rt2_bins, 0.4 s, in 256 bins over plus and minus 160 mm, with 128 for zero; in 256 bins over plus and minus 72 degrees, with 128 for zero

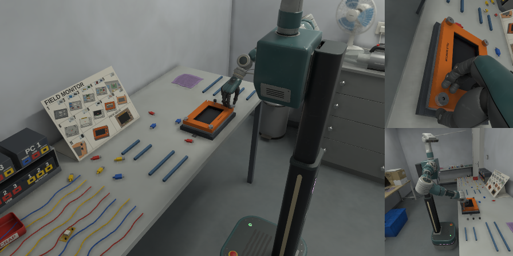R 358 -274 877, 0 0 -100, 28 96 0, 32, tips 15 23 124, 24 70 125, 7 70 125, -10 40 66, -21 40 59. Base. Camera -233 1048 1715, 44 -70 -57, -85 -52 -2

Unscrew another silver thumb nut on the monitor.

0 128 128 122 128 128 128 170 128 128 128 128 128 128 128 128 128 128 128 128 128 128 128 128 128 128
